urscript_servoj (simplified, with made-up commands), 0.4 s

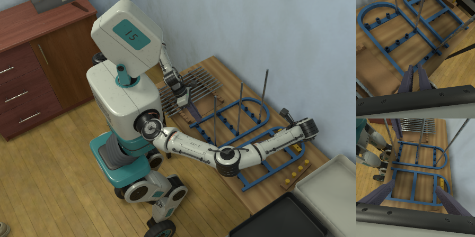R joints 112 68 -110 60 130 -97 -92, 477 -444 962, 2 54 -84, 100 -4 0, 128. L joints 84 20 -100 124 55 -62 79, 350 -77 813, 25 -45 -86, -58 -78 24, 15. Torso joints 285. Base. Camera -246 -1008 2189, 29 56 -78, 84 -54 -8
right: servoj([1.9555, 1.1813, -1.9212, 1.0553, 2.2677, -1.6918, -1.6144])
right: rq_move(0)
left: servoj([1.4736, 0.3574, -1.7524, 2.1711, 0.9583, -1.0753, 1.3859])
left: rq_move(225)
set_torso([0.285])
set_base([0.000, 0.000, 0.0000])

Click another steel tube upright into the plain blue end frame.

left: servoj([1.5100, 0.3935, -1.7111, 2.0643, 1.3038, -1.1609, 1.3130])
set_base([0.000, 0.000, 0.0001])
